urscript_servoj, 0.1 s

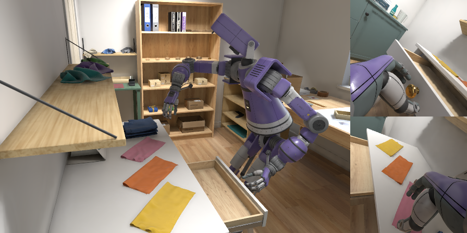R joints 113 51 -98 116 72 -48 23, 479 -81 983, 0 0 -100, 66 75 1, 58, tips 15 10 124, 21 83 125, 4 83 125, -13 84 122. L joints -31 21 -12 94 63 54 47, 188 302 738, 93 -23 -29, -24 -97 -1, 55, tips 15 -12 125, 22 -82 125, 4 -82 125, -13 -82 122. Torso joints 455. Base. Camera 827 1241 1460, -25 -91 -33, -97 26 2
servoj([1.9658, 0.8926, -1.7035, 2.0304, 1.2608, -0.8325, 0.4011]) # right
rq_move(101) # right
set_thumb([0.015, 0.010, 0.124]) # right
set_index([0.021, 0.083, 0.125]) # right
set_middle([0.004, 0.083, 0.125]) # right
set_ring([-0.013, 0.084, 0.122]) # right
servoj([-0.5402, 0.3677, -0.2093, 1.6432, 1.1058, 0.9355, 0.8128]) # left
rq_move(109) # left
set_thumb([0.015, -0.012, 0.125]) # left
set_index([0.022, -0.082, 0.125]) # left
set_middle([0.004, -0.082, 0.125]) # left
set_ring([-0.013, -0.082, 0.122]) # left
set_torso([0.455])
set_base([0.000, 0.000, 0.0000])

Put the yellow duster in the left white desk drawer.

servoj([1.9654, 0.8921, -1.7036, 2.0292, 1.2612, -0.8322, 0.4004]) # right
servoj([-0.6312, 0.4508, -0.1762, 1.7529, 1.0688, 0.9007, 0.7381]) # left
rq_move(110) # left
set_base([0.000, 0.000, 0.0003])
